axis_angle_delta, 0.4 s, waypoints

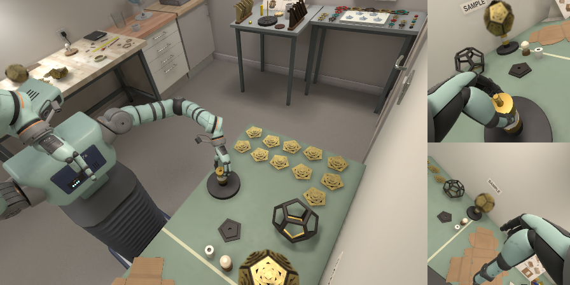R 405 -17 500, 0 0 -100, 100 0 0, 61, tips 13 -11 103, 13 89 104, 5 37 62. L 507 351 108, -8 -39 -92, -98 21 -1, 35, tips 12 -14 104, 18 -61 105, 3 -62 105. Base. Camera 942 -58 927, -50 47 -73, 79 59 -16

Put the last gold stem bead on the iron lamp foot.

right position: 0.0 0.0 0.0; rotation: -0.53 0.80 -0.28 0.1; gripper: 6.1; thumb: 0.0 0.0 0.0; index: 0.1 0.0 0.0; middle: 0.0 0.0 0.0
left position: -0.1 0.0 -0.5; rotation: 0.96 -0.06 0.26 0.1; gripper: 2.0; thumb: 0.0 -0.8 -0.1; index: 0.0 0.5 -0.1; middle: 0.0 0.4 -0.1
base: 0.0 0.0 0.0
